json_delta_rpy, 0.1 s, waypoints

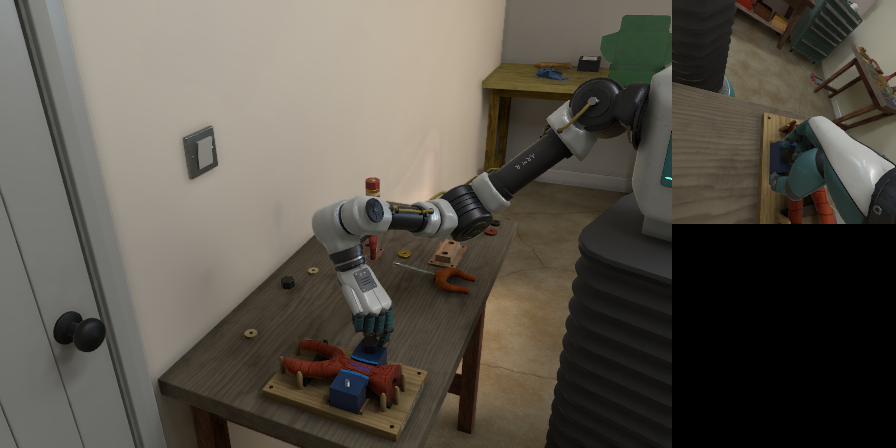R 453 -385 85, -2 -12 -99, 16 98 -12, 26, tips 15 19 124, 16 77 126, 7 43 74, -10 41 66, -21 39 60. Base. Camera 1110 207 755, -62 -64 -44, -70 71 -4

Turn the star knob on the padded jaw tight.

{"arm": {"position": {"x": 20.9, "y": 16.5, "z": -4.2}, "rotation": {"roll": 6.4, "pitch": -0.9, "yaw": 0.2}, "thumb": {"thumb_x": 0.0, "thumb_y": -0.1, "thumb_z": 0.0}, "index": {"index_x": -1.0, "index_y": -3.0, "index_z": 0.0}, "middle": {"middle_x": 0.0, "middle_y": 0.0, "middle_z": 0.1}, "ring": {"ring_x": -0.1, "ring_y": -0.9, "ring_z": -1.0}, "little": {"little_x": 0.2, "little_y": -0.1, "little_z": 0.0}}, "base": {"forward": 0.0, "left": -0.2, "turn_left": 0.0}}
